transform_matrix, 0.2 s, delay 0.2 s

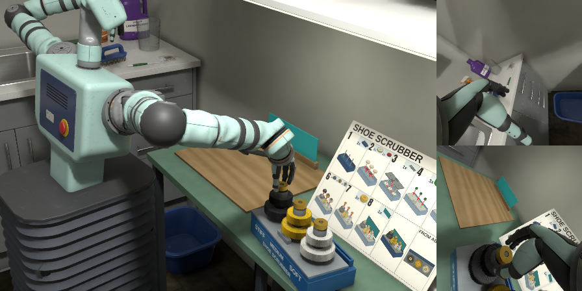R 320 -496 173, 0 0 -100, 94 34 0, 44, tips 13 11 104, 18 67 106, 4 67 105. L 380 450 342, 0 0 -100, -76 -64 0, 81, tips 13 10 103, 18 -89 104, 3 -90 105. Base. Camera -543 -1285 862, 57 69 -45, 78 -63 2
right matrix: -0.337 0.942 0.002 0.320 0.942 0.337 0.002 -0.496 0.001 0.003 -1.000 0.173; gripper: 0.044; thumb: 0.013 0.011 0.104; index: 0.018 0.067 0.106; middle: 0.004 0.067 0.105
left matrix: 0.645 -0.764 -0.002 0.380 -0.764 -0.645 0.000 0.450 -0.001 0.001 -1.000 0.342; gripper: 0.081; thumb: 0.013 0.010 0.103; index: 0.018 -0.089 0.104; middle: 0.003 -0.090 0.105
base: 0.000 0.000 0.000

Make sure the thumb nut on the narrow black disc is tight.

right matrix: -0.336 0.942 0.003 0.320 0.942 0.336 0.002 -0.495 0.000 0.003 -1.000 0.173; gripper: 0.033; thumb: 0.013 0.017 0.104; index: 0.018 0.062 0.106; middle: 0.004 0.062 0.105
left matrix: 0.645 -0.764 -0.001 0.380 -0.764 -0.645 0.000 0.450 -0.001 0.001 -1.000 0.342
